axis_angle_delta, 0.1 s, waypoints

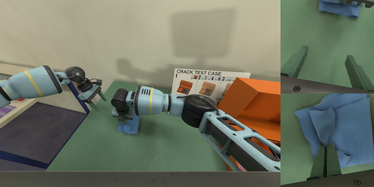R 437 93 32, 1 2 -100, -17 -99 -2, 2. L 506 235 116, -10 -35 -93, -97 26 1, 70. Base. Head 0 44. Camera 148 0 550, 72 0 -70, 0 -100 0

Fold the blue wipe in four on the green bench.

right position: 0.0 0.0 0.0; gripper: 1.2
left position: 0.0 -0.1 0.0; rotation: 0.89 -0.35 0.30 0.8
base: 0.0 0.0 0.0
head: 0.0 0.1
